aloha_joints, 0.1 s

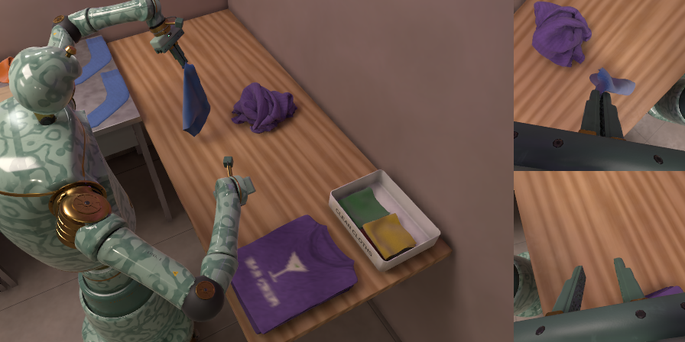R joints 69 60 -75 120 94 -61 -11, 455 -151 985, 28 54 -79, 96 -15 23, 40. L joints 106 74 -86 104 128 -93 -2, 494 356 1132, 32 -28 -91, -85 -51 -14, 2. Torso joints 356. Base. Camera 191 -871 1984, 27 58 -77, 89 -45 -3
[1.848, 1.286, -1.505, 1.814, 2.231, -1.617, -0.033, 0.02, 1.213, 1.041, -1.312, 2.100, 1.638, -1.060, -0.190, 0.36, 0.356, 0.000, 0.000, 0.000]

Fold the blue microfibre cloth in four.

[1.862, 1.215, -1.470, 1.831, 2.245, -1.608, -0.042, 0.00, 1.218, 1.015, -1.308, 2.064, 1.674, -1.060, -0.217, 0.36, 0.356, 0.000, 0.000, 0.000]
